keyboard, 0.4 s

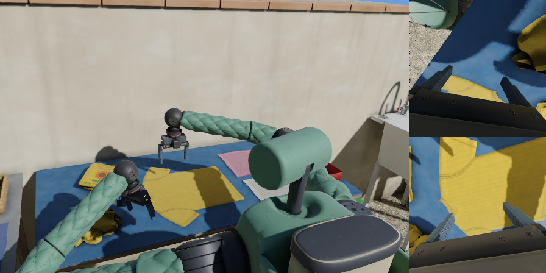R -105 778 1433, 0 100 0, 92 0 38, 110. L -206 856 1127, 22 96 17, -84 10 53, 110. Base. Camera 1736, 2 41 91, 100 -5 0

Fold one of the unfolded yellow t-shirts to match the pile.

L> d44 r7 w18 e7 j1
